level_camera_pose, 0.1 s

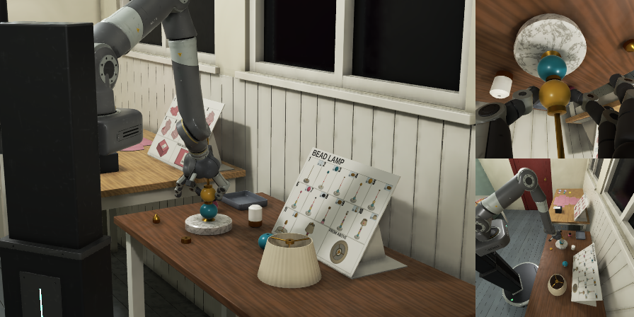R -95 627 2226, 12 84 53, -91 -12 40, 45, tips 0 -35 175, 30 95 176, 0 33 178, -30 95 176. Base. Camera 749, 0 23 97, 100 0 0
R476657807512584553409488540045t500500500i500500500m500500500r500500500 B500500500

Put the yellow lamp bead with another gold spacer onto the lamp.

R476657807512584553409488539032t500500499m500499499r500499500
